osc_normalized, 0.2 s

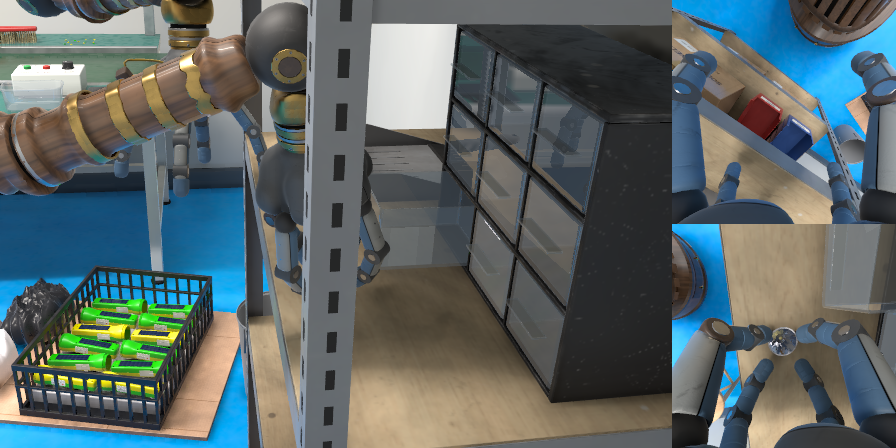R 652 -233 51, 21 21 -95, 71 -71 0, 48, tips 0 -34 179, 34 0 179, 0 34 179, -34 0 179. L 493 95 47, -1 -16 -99, -99 15 -2, 195, tips 0 110 179, 110 0 179, 0 -110 179, -110 0 179. Camera 509 -995 479, 17 88 -44, 98 -17 4

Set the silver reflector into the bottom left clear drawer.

[0.006, 0.007, -0.055, -0.052, 0.051, 0.001, 0.50, 0.000, 0.000, 0.000, 0.000, 0.000, 0.000, 0.000, 0.000, 0.000, 0.000, 0.000, 0.000, 0.000, 0.000, 0.000, 0.000, 0.000, 0.000, -1.00, 0.000, 0.000, 0.000, 0.000, 0.000, 0.000, 0.000, 0.000, 0.000, 0.000, 0.000, 0.000]
